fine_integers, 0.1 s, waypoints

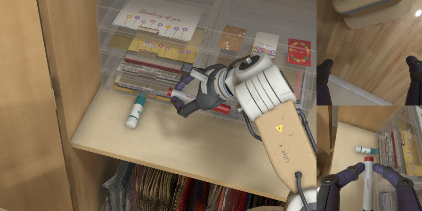R 303 -493 1496, 70 22 -68, 62 -67 41, 12, tips 0 -15 146, 0 13 146. L 37 289 695, 9 0 -100, -97 21 -9, 126, tips 0 74 146, 0 -74 147. Camera -314 -85 2241, 59 -35 -73, -48 -88 3
30305,-49337,149577,24998,12171,11982,1183,0,-1517,14574,0,1325,14623,3697,28918,69479,-19252,23920,-917,12610,0,7433,14612,0,-7366,14673

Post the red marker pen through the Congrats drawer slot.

29657,-52563,153719,22507,11754,13019,37,0,-832,14350,0,314,14215,3790,28930,69468,-19256,23927,-919,12610,0,7433,14612,0,-7366,14673
